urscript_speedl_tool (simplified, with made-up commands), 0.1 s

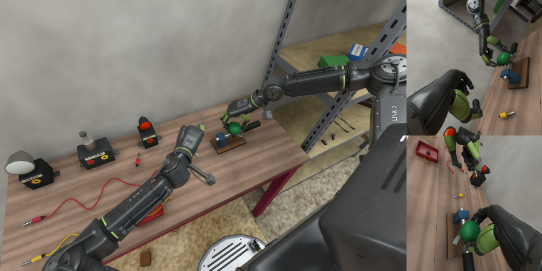R 142 635 541, 1 100 0, -99 1 15, 47, tips 16 15 124, 24 78 125, 6 76 125, -10 43 56, -22 42 51. L -19 595 446, -6 79 61, -41 54 -74, 16, tips 17 -26 106, 17 -68 108, 6 -44 74, -10 -40 66, -22 -39 59. Base. Camera 737, 2 79 61, 100 -2 0

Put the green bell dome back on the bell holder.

right: speedl(in_tool([0.002, -0.004, 0.001, -0.01, 0.01, 0.78]), a=5)
right: rq_move(168)
right: set_thumb([-0.013, 0.002, 0.000])
right: set_index([0.000, 0.000, 0.000])
right: set_middle([0.000, 0.000, 0.000])
right: set_ring([0.000, 0.000, 0.000])
right: set_little([0.000, 0.000, 0.000])
left: speedl(in_tool([0.000, 0.000, 0.000, 0.00, 0.00, 0.00]), a=5)
left: rq_move(213)
left: set_thumb([0.000, 0.000, 0.000])
left: set_index([0.000, 0.000, 0.000])
left: set_middle([0.000, 0.000, 0.000])
left: set_ring([0.000, 0.000, 0.000])
left: set_little([0.000, 0.000, 0.000])
set_base([0.000, 0.000, 0.00])
